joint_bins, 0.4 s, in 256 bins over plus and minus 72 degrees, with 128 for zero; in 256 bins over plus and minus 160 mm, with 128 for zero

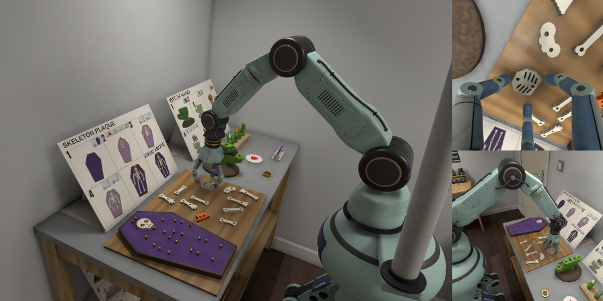R joints 11 42 95 3 36 -109, 505 -105 46, 0 1 -100, -9 100 1, 66, tips 0 -41 147, 35 21 147, -36 20 147. Torso joints 278. Base. Camera 152 803 695, 28 -84 -47, -92 -37 11

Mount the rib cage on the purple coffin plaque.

128 129 127 127 127 129 118 128 128 128 128 128 128 128 128 128 128 128 128 128
